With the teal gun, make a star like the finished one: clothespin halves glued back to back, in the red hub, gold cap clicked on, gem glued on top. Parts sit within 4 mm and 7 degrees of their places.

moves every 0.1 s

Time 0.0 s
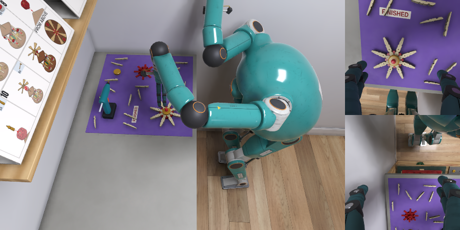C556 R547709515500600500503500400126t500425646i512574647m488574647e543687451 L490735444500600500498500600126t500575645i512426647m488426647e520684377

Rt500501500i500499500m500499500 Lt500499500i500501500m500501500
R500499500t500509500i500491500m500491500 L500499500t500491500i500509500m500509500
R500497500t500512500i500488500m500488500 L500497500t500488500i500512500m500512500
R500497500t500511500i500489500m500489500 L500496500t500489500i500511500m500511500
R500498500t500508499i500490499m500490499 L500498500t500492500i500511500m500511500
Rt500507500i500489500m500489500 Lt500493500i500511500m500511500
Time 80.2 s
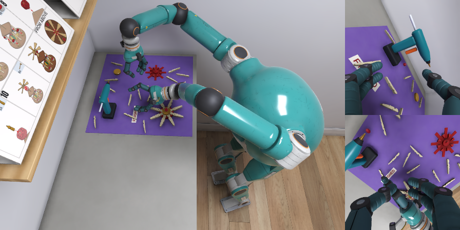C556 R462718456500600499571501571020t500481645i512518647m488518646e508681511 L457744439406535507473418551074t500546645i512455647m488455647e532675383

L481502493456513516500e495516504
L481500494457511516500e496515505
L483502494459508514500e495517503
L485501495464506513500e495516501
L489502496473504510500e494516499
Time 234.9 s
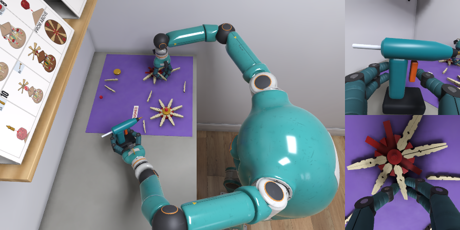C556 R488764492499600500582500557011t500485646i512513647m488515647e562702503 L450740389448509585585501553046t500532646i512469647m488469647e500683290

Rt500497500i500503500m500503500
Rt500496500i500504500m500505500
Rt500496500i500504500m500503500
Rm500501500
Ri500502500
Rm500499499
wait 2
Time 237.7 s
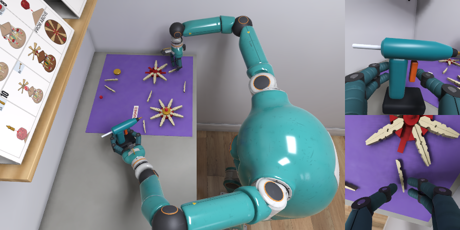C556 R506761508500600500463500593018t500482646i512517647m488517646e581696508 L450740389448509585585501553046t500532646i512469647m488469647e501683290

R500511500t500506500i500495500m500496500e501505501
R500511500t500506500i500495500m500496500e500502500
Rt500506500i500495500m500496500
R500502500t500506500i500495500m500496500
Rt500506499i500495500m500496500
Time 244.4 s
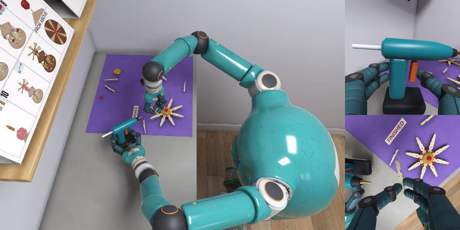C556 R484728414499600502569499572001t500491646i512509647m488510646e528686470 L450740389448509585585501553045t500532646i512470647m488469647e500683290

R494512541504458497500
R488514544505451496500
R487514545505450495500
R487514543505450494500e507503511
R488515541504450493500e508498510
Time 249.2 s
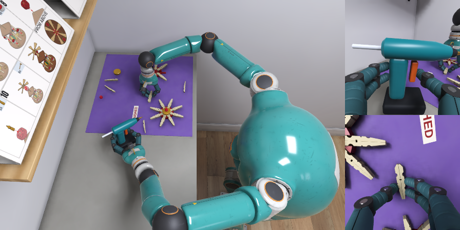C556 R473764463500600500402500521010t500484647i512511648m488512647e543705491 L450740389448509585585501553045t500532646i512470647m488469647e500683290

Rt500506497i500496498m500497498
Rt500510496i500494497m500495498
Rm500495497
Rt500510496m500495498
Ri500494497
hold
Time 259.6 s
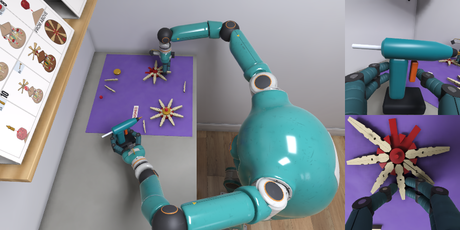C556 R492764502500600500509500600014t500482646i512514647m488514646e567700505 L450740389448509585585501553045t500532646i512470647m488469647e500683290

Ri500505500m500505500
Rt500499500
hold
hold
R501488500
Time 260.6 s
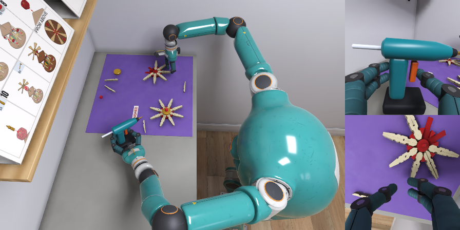C556 R499754496500600501469499595018t500482645i512517647m488517646e574696506 L450740389448509585585501553045t500532646i512470647m488469647e500683290

R529500473500450499500
R528503474500451499500
R527504476500455499500
R523504479500461499500
R517503484499470499500
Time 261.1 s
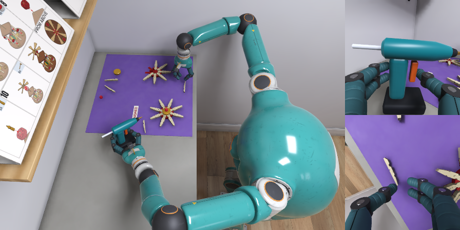C556 R514756483499600501408499539018t500482645i512517647m488517646e585693508 L450740389448509585585501553045t500532646i512470647m488469647e500683290

R511503489499480499500
R505502495500491500500
R502500499
hold
hold
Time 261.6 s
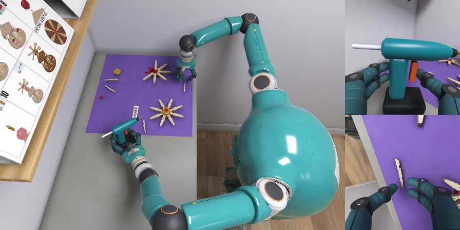C556 R517756481499600500402499522018t500482645i512517647m488517646e587692508 L450740389448509585585501553045t500532646i512470647m488469647e500683290

R500508500499499499500
R501515500
R501516500
R501513500t500503500i500496500m500496500
R500511499t500504500i500495500
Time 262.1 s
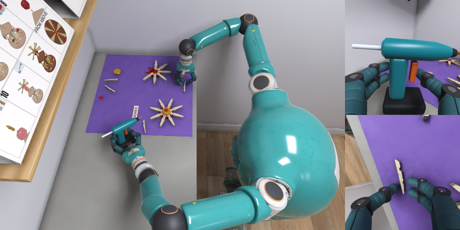C556 R518763481500600500402500521015t500483645i512515647m488515646e587693508 L450740389448509585585501553045t500532646i512470647m488469647e500683290

R500509499t500504500i500495500m500495500e498498499
R500505500t500504500i500495500m500495500
Rt500504500i500495500m500495500
Rt500504500i500495500m500495500
Rt500505500i500494500m500495500
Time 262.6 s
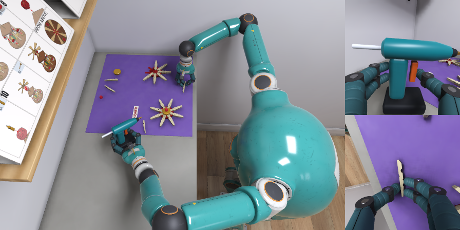C556 R517764480500600499402500521004t500488645i512510647m488509647e586693508 L450740389448509585585501553045t500532646i512470647m488469647e500683290

Rt500505500i500494500m500495500
Rt500501499i500498499m500499499
R502503500t500504497i500495497m500497498
Rt500507496i500493496m500495497
R502501500
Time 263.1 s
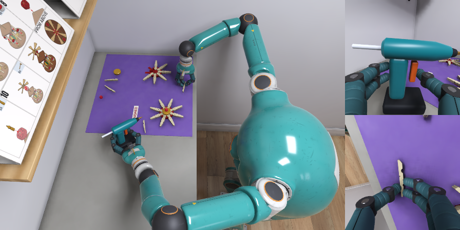C556 R517764480500600499402500521002t500489645i512509646m488507646e586693508 L450740389448509585585501553045t500532646i512470647m488469647e500683290

R502492500
R501480500i500494498
R500469500
R500466500
R500472500
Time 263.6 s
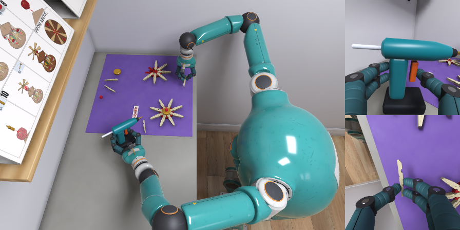C556 R518752480500600500402500521001t500489645i512509646m488507646e588691508 L450740389448509585585501553045t500532646i512470647m488469647e500683290

R500481500
R500491499
hold
R500500500
hold
B500499501
B500497507
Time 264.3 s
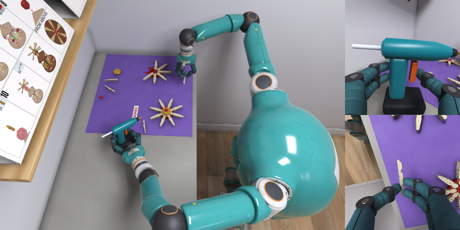C556 R518748480500600500402500521001t500489645i512509646m488507646e587690508 L450740389448509585585501553045t500532646i512470647m488469647e501683290

B499493518
B498488532
B498483544
B497479554
B497475563
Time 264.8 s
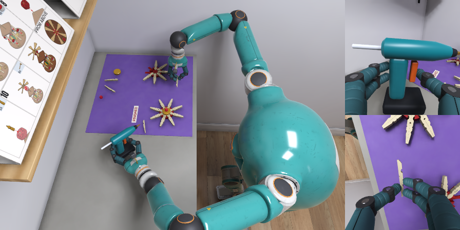C556 R508748476500600500401500510001t500489645i512509646m488507646e572690511 L450740378439509579579501561045t500532646i512470647m488469647e514683284

B497473571
B497471574
B497471575
B498471575
B498472573
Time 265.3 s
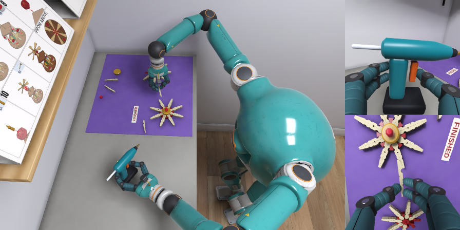C556 R484748459500600500402500480001t500489645i512509646m488507646e537690511 L458740348418509557557501582045t500532646i512470647m488469647e544683277

B497475566
B497478558
B498481549
B498485537
B499490525
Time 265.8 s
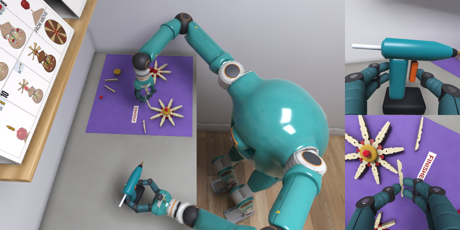C556 R470748443501600500408501461001t500489645i512509646m488507646e512690506 L467740330408509539539501592046t500532646i512470647m488469647e566683277

B499496511
hold
hold
hold
hold
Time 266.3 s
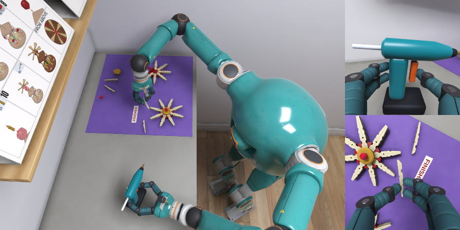C556 R469748441500600500409500459001t500489645i512509646m488507646e510690505 L469740328408509537538501593046t500532646i512470647m488469647e568683278

hold
hold
R503497489500510500500
R506493476500521500500
R509489462499533500500
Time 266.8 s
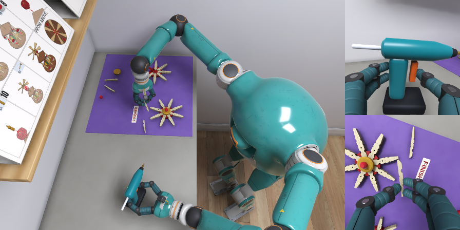C556 R471747437500600500404500473001t500489645i512509646m488507646e507691502 L469740328408509537537501593046t500532646i512470647m488469647e568683278

R511486453499542501500
R513485449499547500500
R513484448499547500500e472498461
R513484448499548500500e475492457
R513484447499549500500
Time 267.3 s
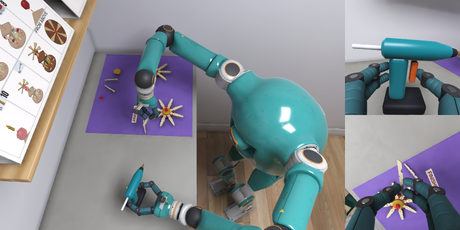C556 R477739410499600500415499553001t500489645i512509646m488507646e492690483 L469740328408509537537501593046t500532646i512470647m488469647e568683278

R513485447498549500500
R513485446498550501500
R513484446498550501500e489487448
R513484447498549500500e494484448
R511486454498544500500e498486455
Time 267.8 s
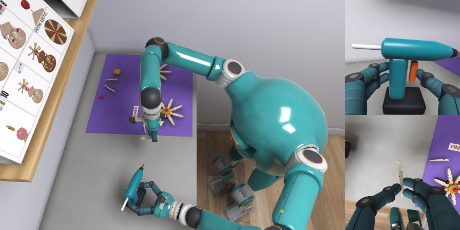C556 R484731385498600500480500598001t500489645i512509646m488507646e485684456 L469740328408509537537501593046t500532646i512470647m488469647e568683278

R506489461498538500500e501488462
R499494461499524500500
R493496459
R491498466
R491499475
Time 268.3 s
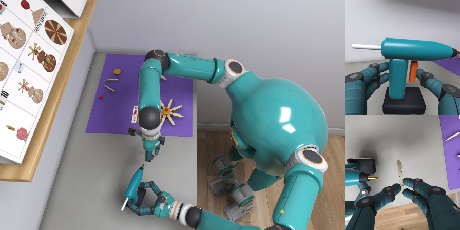C556 R484727361498600500525500597001t500489645i512509646m488507646e487681435 L469740328408509537537501593046t500532646i512470647m488469647e568683278

R493500483
R495500488
R497500494
R499500498
hold
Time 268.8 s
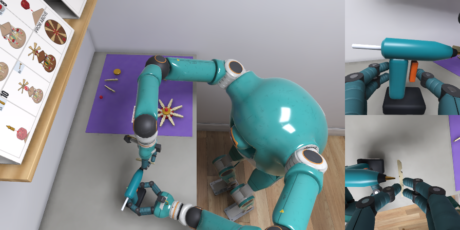C556 R482727355498600500525501597001t500489645i512509646m488507646e488682429 L469740328408509537537501593046t500532646i512470647m488469647e568683278

hold
Lt500492498i500504500m500505500
Lt500489497i500507499m500507499
Rt500505498m500494497 Lt500488497i500508499m500508499
Lm500509498
Li500509498
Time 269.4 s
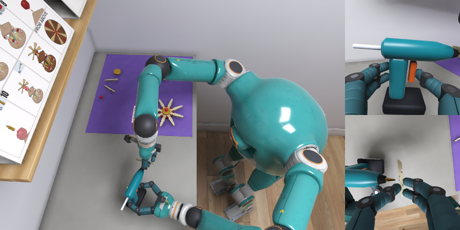C556 R482727355498600500525501597001t500489645i512509646m488507646e487682429 L469740328408509537538501593043t500530645i512470647m488470647e568683278

hold
Lt500491498i500507499m500507499
Lt500493498i500505499m500506499
Lm500505499
Lt500494499i500504499m500505499
Lt500494499m500504499
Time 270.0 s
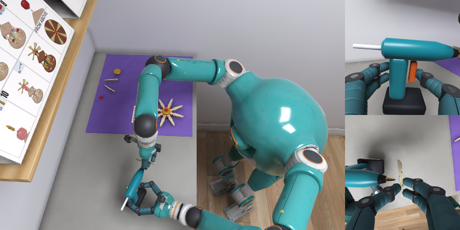C556 R482727355498600500525501597001t500489645i512509646m488507646e487682429 L469740328408509537537501593044t500531645i512470647m488470647e568683278

hold
Lt500494499
R501500502 Lt500495499
R504500512
R508501524500501500500 Li500504500
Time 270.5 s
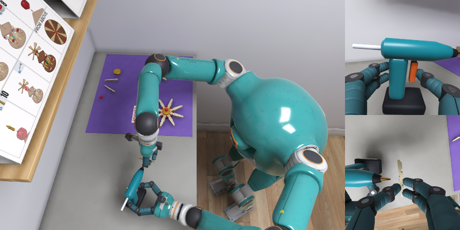C556 R483727358498600500525501597001t500489645i512508646m488507646e487682431 L469740328408509537538501593045t500532645i512470647m488469647e568683278

R508504535499506500500t500506498i500495498m500496498
R505508543497512499500
R497515550495524498500
R491523556493536496500e505507569
R488527558491543494500
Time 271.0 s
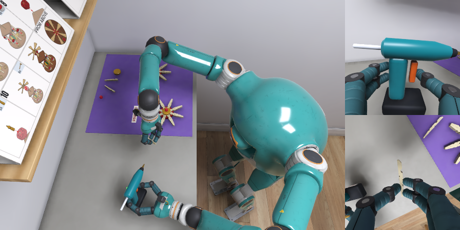C556 R482735384500600492563507577001t500489645i512509646m488507646e486684459 L469740328408509537538501593045t500532645i512469647m488469647e568683278

R487527558491545493500
R487529557493541492500
R488530553494535492500
R491531545495530493500
R493530534496524494500
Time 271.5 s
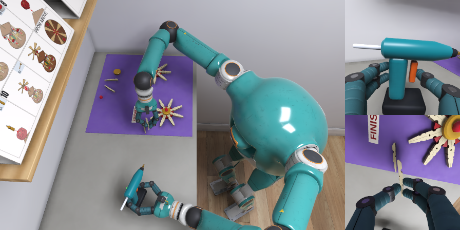C556 R476751410503598479598501519001t500489645i512509646m488507646e498690492 L469740328408509537538501593045t500532645i512469647m488469647e568683278

R495526520498514497500
R497520510
R499511503 Lm500504500
Li500505499
hold
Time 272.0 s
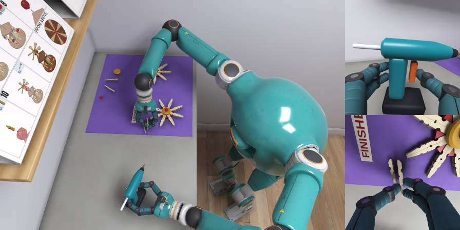C556 R475758414503597477599499511001t500489645i512509646m488507646e501692497 L469740328408509537537501593046t500532645i512469647m488468647e568683278

Lm500505499
R500501500
R497505501500498500500
R494509501500496500500
R493507501
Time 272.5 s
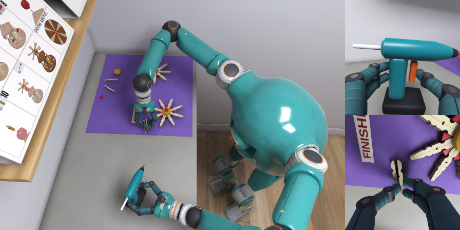C556 R473761415504597478599499515001t500489645i512509646m488507646e501693496 L469740328408509537537501593045t500532645i512469647m488469647e568683278

R494504500t500505498i500496499m500497499
Rt500502500i500499500m500499500
Rt500499500i500501500m500501500
Rt500498500i500502500m500502500
Rt500496500i500503500m500503500
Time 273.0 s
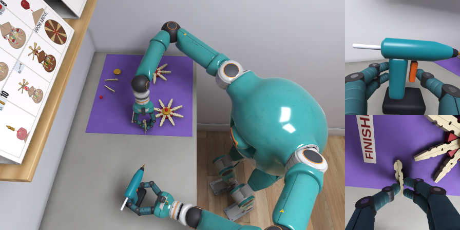C556 R472761414504597478599499515005t500487645i512510647m488509646e500693496 L469740328408509537538501593045t500532645i512469647m488469647e568683278

Rt500496500i500504500m500504500
Rt500493500i500508500m500509500
Rt500495500
Rm500507501
hold
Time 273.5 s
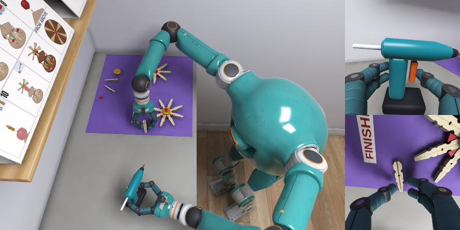C556 R472761414504597478599500515019t500481645i512518647m488517646e500693496 L469740328408509537538501593045t500532645i512469647m488469647e568683278

hold
Rm500501500
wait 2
R498502500507499501500
R497504499514497502500e484498478
R498507498516496502500e483498476
R499508499513497502500e486501479
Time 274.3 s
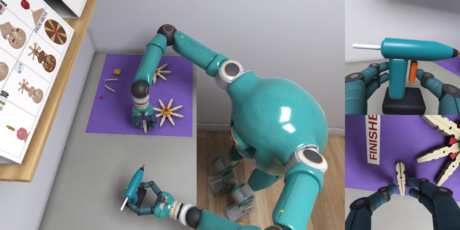C556 R471762415502600490598500518021t500480645i512519647m488519647e495693489 L469740328408509537537501593045t500532645i512469647m488469647e568683278

R499507500507499502500e492503488
R500504500503500501500
hold
hold
Rt500504500i500496500m500496500
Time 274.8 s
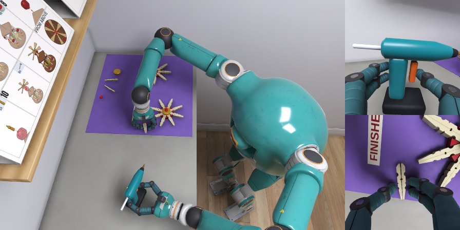C556 R471764415500600500598500519021t500480645i512519646m488519646e493694485 L469740328408509537538501593045t500532645i512469647m488469647e568683278

Rt500505500i500495500
R499503501t500505500m500496500
Rt500505500i500495500m500495500
Rt500505500i500494500m500495500
Rt500505500m500495500
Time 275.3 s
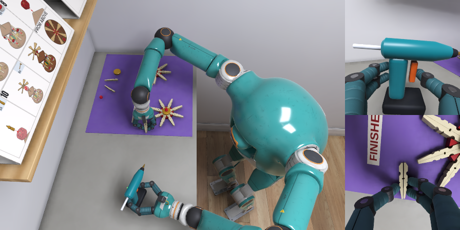C556 R471764415501600500598499519011t500487646i512518647m488514647e493694485 L469740328408509537537501593045t500532645i512469647m488469647e568683278

Rt500500499m500499500
R499504501t500503499i500496499m500498499
Rt500506497i500493497m500496498
Rt500508497i500492497m500495498
Rm500495498
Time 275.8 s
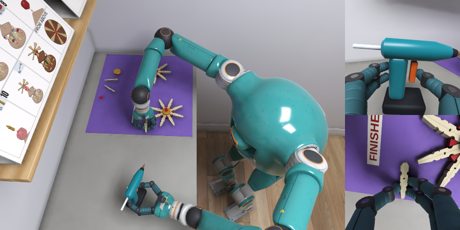C556 R471764415501600501598499519008t500489645i512517647m488512646e493694485 L469740328408509537537501593045t500532645i512469647m488469647e568683278

Rm500495498
Rm500494498
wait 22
Ri500493498
hold
hold
hold
Rt500506498
hold
hold
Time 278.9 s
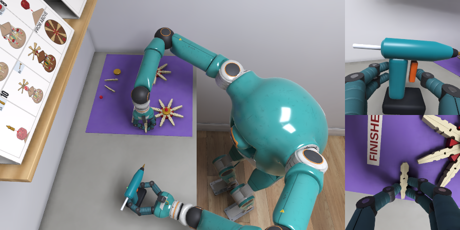C556 R471764415501600500598499519008t500489645i512517647m488512646e493694485 L469740328408509537537501593045t500532645i512469647m488469647e568683278

hold
hold
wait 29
R499501501m500494497
R499497501
R500487501
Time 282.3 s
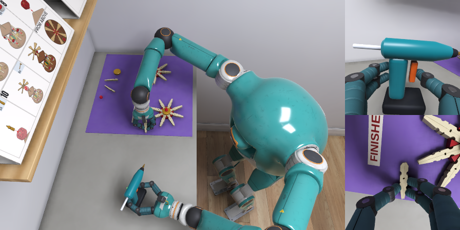C556 R471764415500600500598499519008t500489645i512516646m488512646e493694485 L469740328408509537537501593045t500532645i512469647m488469647e568683278

R500477504499501500500m500494498
R498476519499510500500t500507497
R496481537500520500500m500495498
R494488551500527500500
R493493559499531499500
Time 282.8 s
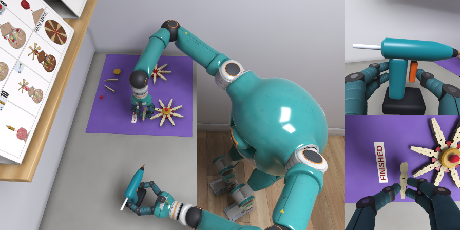C556 R469754429500600500600500494008t500489645i512516646m488512646e501690496 L469740328408509537538501593045t500532645i512469647m488469647e568683278

R493496561499533499500
R493498562500533500500i500495499
R493500562500532500500
R493502561500532500500
R493503561500533500500i500494498
